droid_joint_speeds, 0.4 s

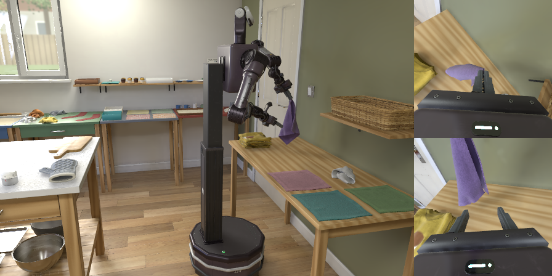R joints -26 17 -58 116 46 -19 -10, 338 22 216, 83 25 -50, 29 -96 0, 65. L joints 110 35 -113 130 -73 -33 47, 465 111 381, 61 -1 -79, 54 -72 43, 1. Torso joints 931. Base. Camera -556 -1789 676, 22 94 -27, 97 -23 0

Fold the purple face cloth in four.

[0.11, 0.07, 0.11, -0.01, -0.18, -0.10, 0.13, 0.65, 0.00, 0.00, 0.00, 0.00, 0.00, 0.00, 0.00, 1.00, 0.000, 0.000, 0.000, 0.000]
